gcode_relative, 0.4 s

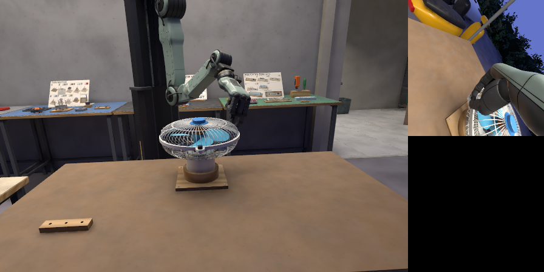R 516 -70 180, 0 -27 -96, 98 -20 5, 1, tips 19 42 148, 23 69 150, 8 54 76, -14 52 67. Base. Camera 1068 -724 390, -71 64 -29, 68 73 -4

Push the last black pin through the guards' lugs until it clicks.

G91 G1 X-0.5 Y-0.5 Z-0.8 A0.0 B0.0 C0.0 S9.0
M100 (thumb) 0.1 -6.8 0.1
M100 (index) -1.2 6.9 0.0
M100 (middle) 0.0 -0.1 1.0
M100 (ring) 0.0 -1.0 1.1
